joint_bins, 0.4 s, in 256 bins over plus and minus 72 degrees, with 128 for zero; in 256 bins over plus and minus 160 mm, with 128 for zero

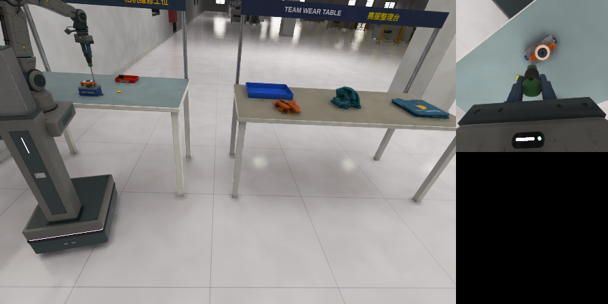R joints 19 5 -15 107 2 68 4, 401 -220 1118, 0 1 -100, 63 78 1, 31. Torso joints 511. Base. Camera -1375 -693 1476, 80 -24 -55, -25 -97 6

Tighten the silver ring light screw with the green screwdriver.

131 129 132 127 128 129 48 50 128 128 128 128
